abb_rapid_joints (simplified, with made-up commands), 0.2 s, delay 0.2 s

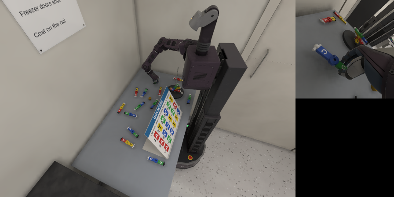R joints 70 52 -125 70 120 -70 -155, 332 -339 801, 0 0 -100, -94 34 0, 14, tips 13 25 104, 20 51 105, 5 51 105, -8 34 51, -17 33 46. Torso joints 759. Base. Camera 231 697 1752, 12 -64 -76, -99 -13 -5
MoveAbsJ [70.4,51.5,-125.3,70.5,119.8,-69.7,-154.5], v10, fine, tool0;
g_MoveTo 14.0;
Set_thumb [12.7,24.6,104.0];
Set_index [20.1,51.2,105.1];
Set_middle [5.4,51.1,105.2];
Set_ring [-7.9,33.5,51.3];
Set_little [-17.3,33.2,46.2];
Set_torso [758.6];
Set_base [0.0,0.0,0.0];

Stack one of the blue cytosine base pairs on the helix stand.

MoveAbsJ [86.4,59.7,-128.0,97.3,113.0,-74.6,-138.4], v600, fine, tool0;
g_MoveTo 0.0;
Set_thumb [14.1,42.1,98.6];
Set_index [18.8,42.6,102.0];
Set_middle [4.9,42.3,101.7];
Set_ring [-7.9,33.5,49.3];
Set_little [-17.3,33.2,44.2];
